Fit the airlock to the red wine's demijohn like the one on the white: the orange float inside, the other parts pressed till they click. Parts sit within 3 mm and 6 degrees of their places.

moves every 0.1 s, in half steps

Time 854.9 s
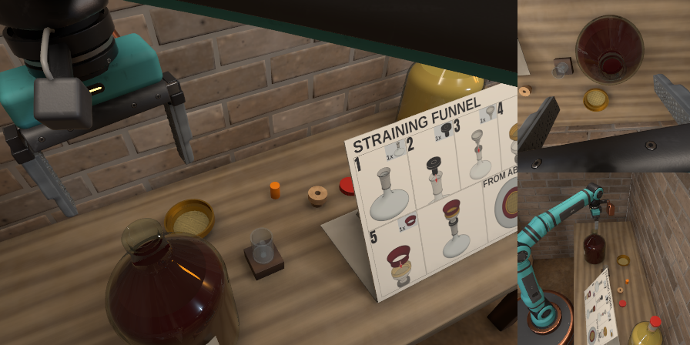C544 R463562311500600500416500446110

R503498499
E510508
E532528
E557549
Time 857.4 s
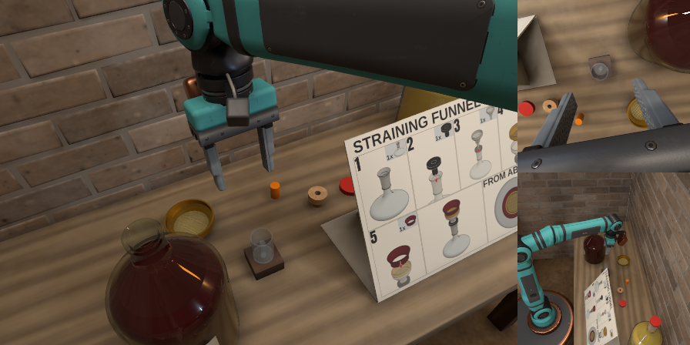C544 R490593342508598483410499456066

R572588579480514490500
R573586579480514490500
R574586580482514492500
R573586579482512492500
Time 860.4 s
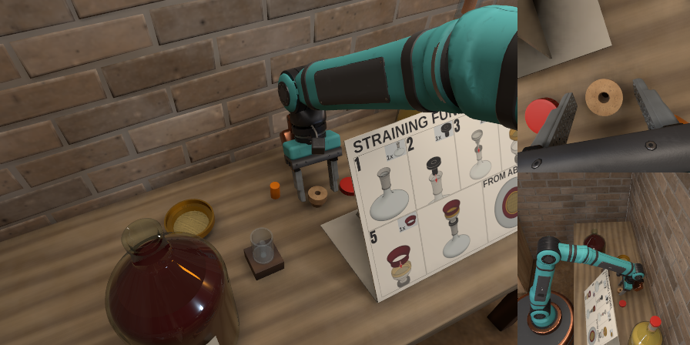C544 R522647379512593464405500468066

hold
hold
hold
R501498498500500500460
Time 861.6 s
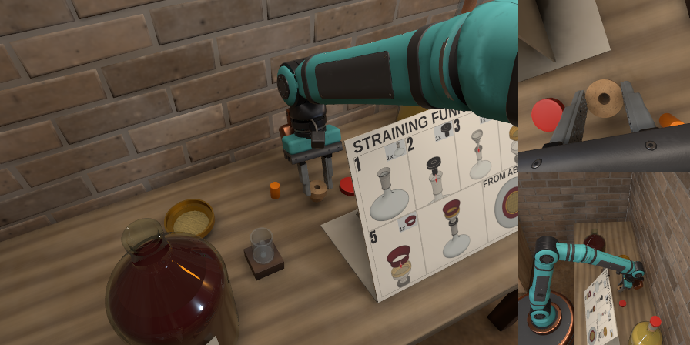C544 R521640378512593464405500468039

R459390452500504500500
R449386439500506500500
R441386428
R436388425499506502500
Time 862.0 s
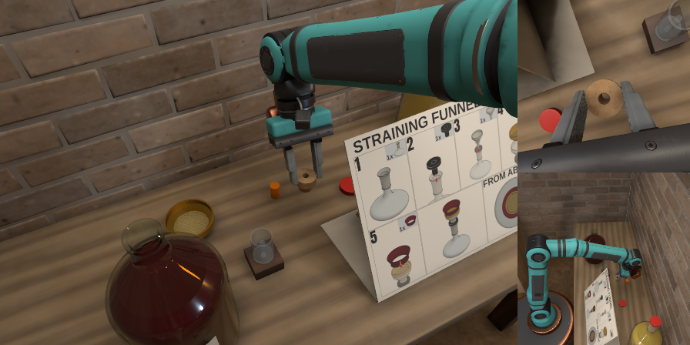C544 R513622368511593465404500470039

R434392423499506502500
R432394421499508502500
R432396419
R432394418498506499500
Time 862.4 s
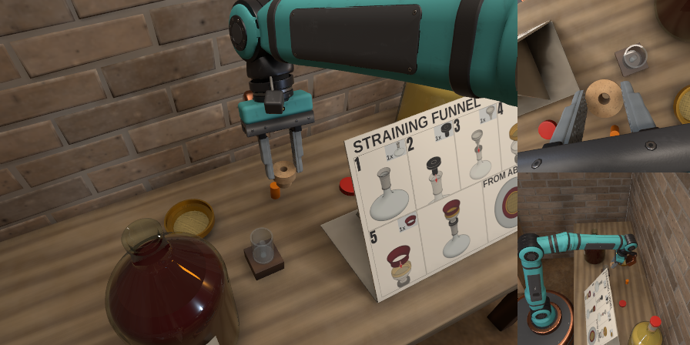C544 R502605356510593464403500474039

R431394419498508499500
R432394420
R434394419500508502500
R433394420500506502500
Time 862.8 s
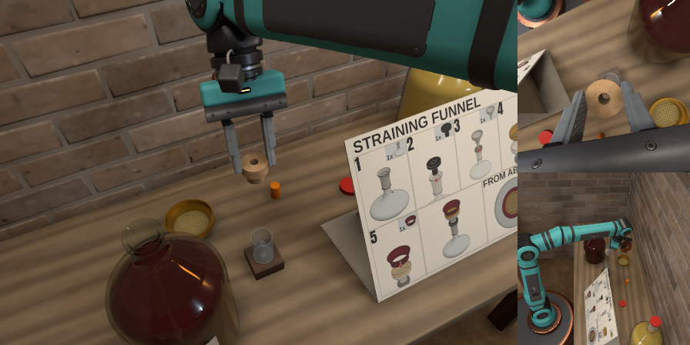C544 R491588343509593464403500478039

R434392421500508502500
R434394420
R432396418498506500500
R428402414498506500500
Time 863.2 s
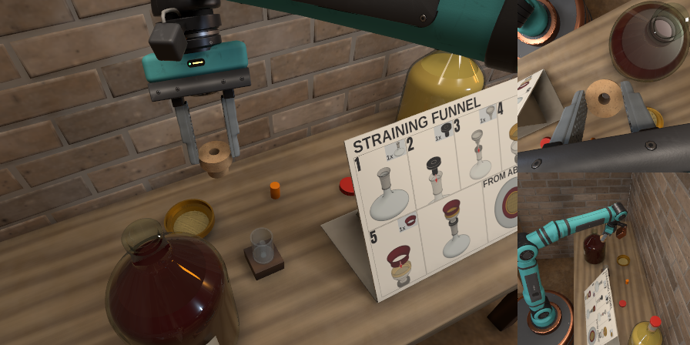C544 R479571330507593464402500481039

R422416409
R418436405
R420466406498502502500
R426494416
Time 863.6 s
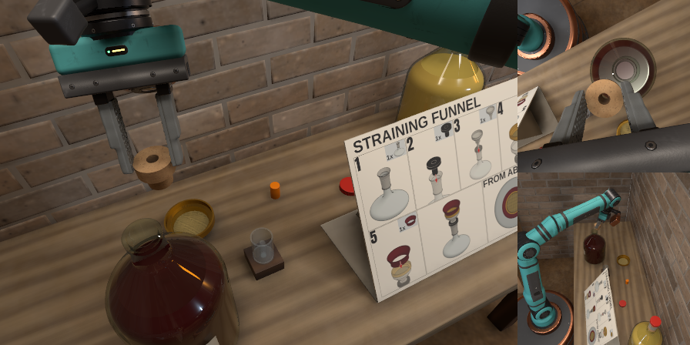C544 R466562315507593464402500483039

R444520437
R466532462
R485526481
hold
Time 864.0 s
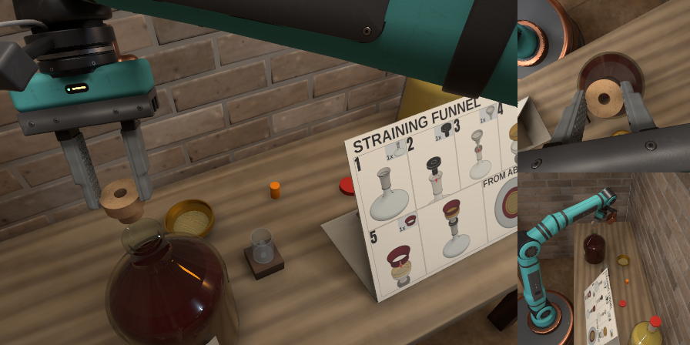C544 R460566308506593463401500483039

R500504498
hold
hold
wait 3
R506496501
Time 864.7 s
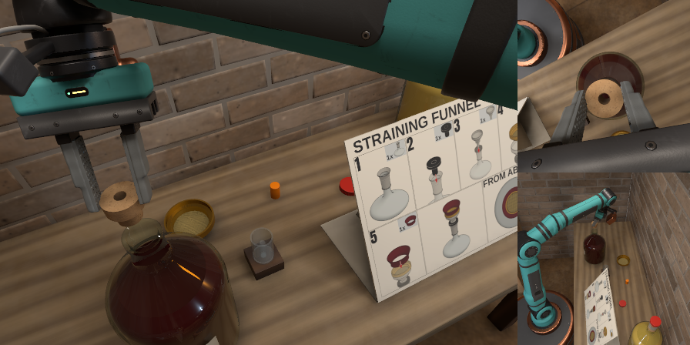C544 R460566308506593463401500483039

hold
hold
R504498499
hold
hold
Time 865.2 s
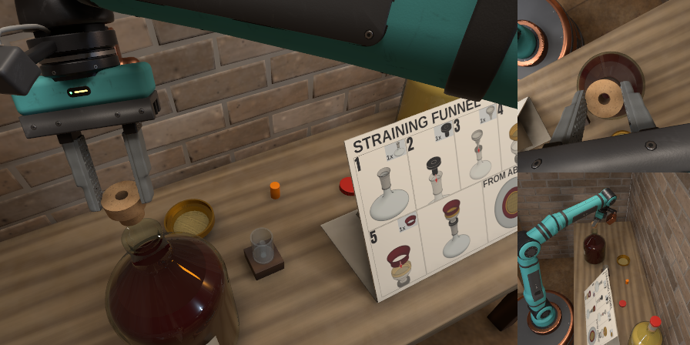C544 R460566308506593463401500483039

R502510498
R502524498
R502532498
R504532499
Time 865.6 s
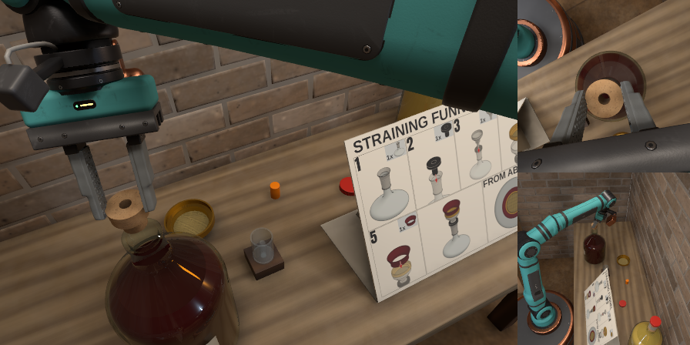C544 R460570308506593463401500483039

R504528499
R504526501
R502526500
R502526500
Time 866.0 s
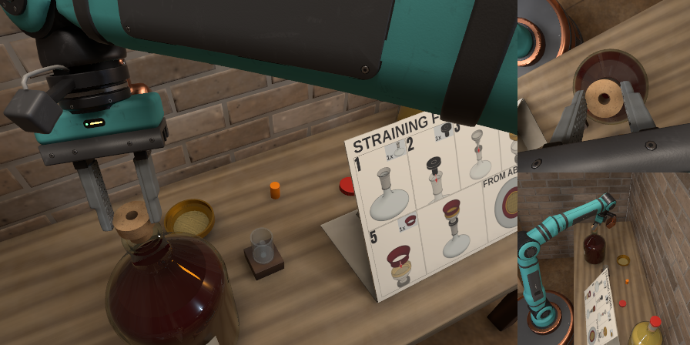C544 R460575308506593463401500483039

R502526498
R502528498
R502526498
R505526497
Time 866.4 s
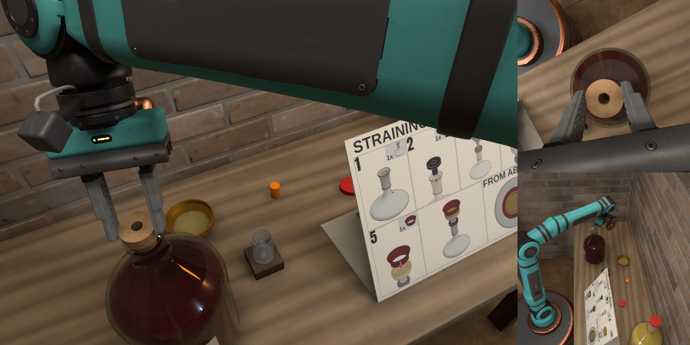C544 R460579308506592462401499483039

R503528496
R503534494
R503536494
hold
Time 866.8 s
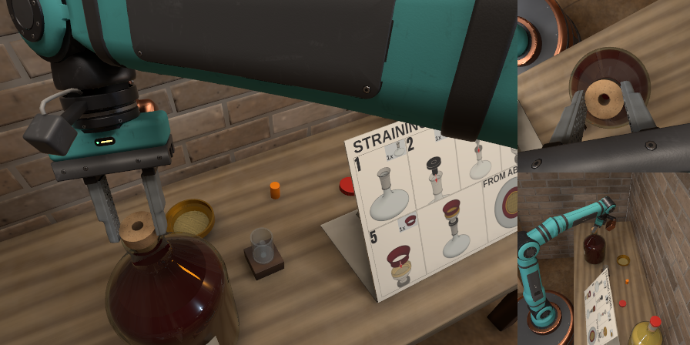C544 R460580308505593463401499483040

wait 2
R503510496
R504494499
R504492499
R504490499
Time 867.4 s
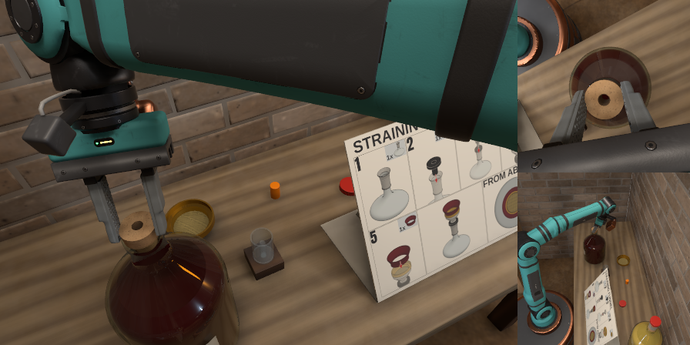C544 R460580308506592462401499483039

hold
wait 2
R504490499502500500521
hold
hold
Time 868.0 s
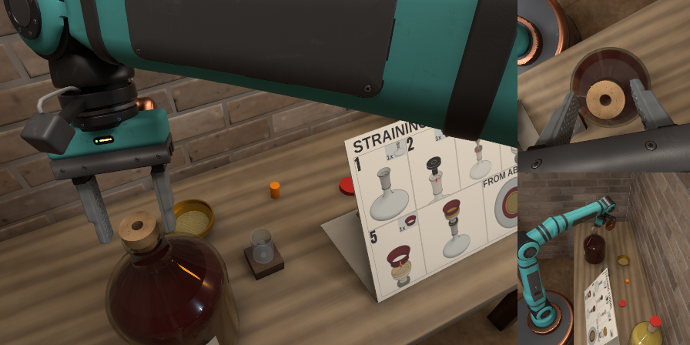C544 R460579308506593463401499483060

R502498500500500498500
hold
hold
hold
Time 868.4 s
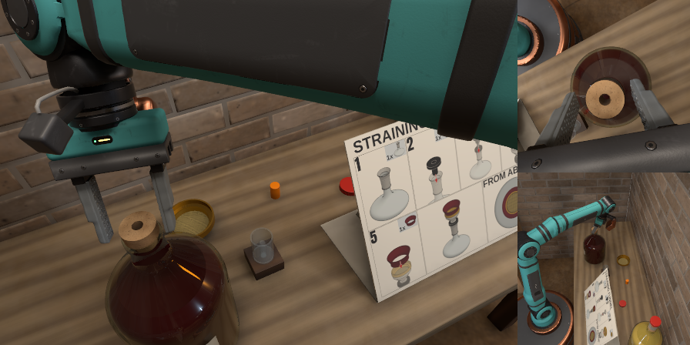C544 R460579308506593463401500483060

R502478498500500500506
R504458501
R510436510
R522430524
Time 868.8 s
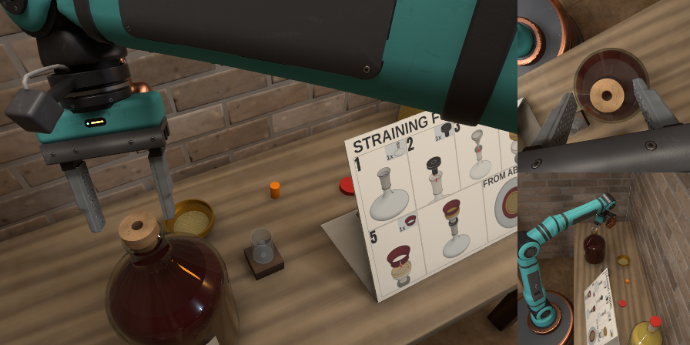C544 R461573309506593463401500483066

R541448546
R558474565
R572512579
R579546584502500500500
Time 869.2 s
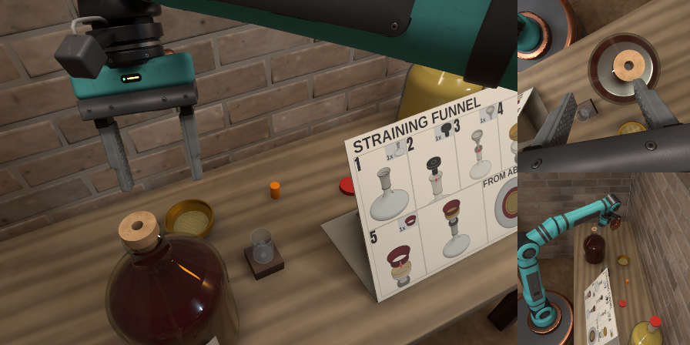C544 R470570320506593463401500483066

R576576580512496502500
R569598572524492504500
R557608560535488506500
R547612553543488508500
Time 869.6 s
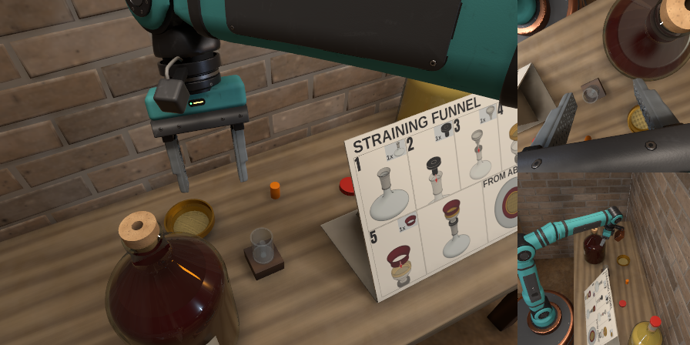C544 R480586331505597475402500480066

R544614547547486511500
R541618546545486512500
R540624540535490508500
R538628537523494506500
